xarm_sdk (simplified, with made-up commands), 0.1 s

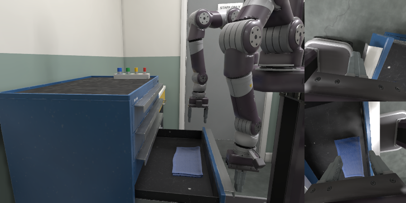R 299 -85 754, 2 1 -100, -100 0 -2, 70. L 181 294 640, 7 6 -100, 100 0 7, 0. Base. Camera 374 914 1071, 16 -96 -21, -99 -16 -1
right.set_servo_cartesian([298.6, -84.8, 754.2, -179.0, 0.5, -89.7])
right.set_gripper_position(634)
left.set_servo_cartesian([180.7, 293.9, 640.1, 176.2, -3.5, 90.4])
left.set_gripper_position(0)
base.move(0.0, 0.0, 0.0)

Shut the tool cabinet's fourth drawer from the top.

right.set_servo_cartesian([298.8, -84.8, 754.1, -179.0, 0.6, -89.8])
left.set_servo_cartesian([207.8, 293.9, 638.1, 172.4, -4.9, 91.2])
left.set_gripper_position(1)
base.move(0.2, 0.0, 0.0)
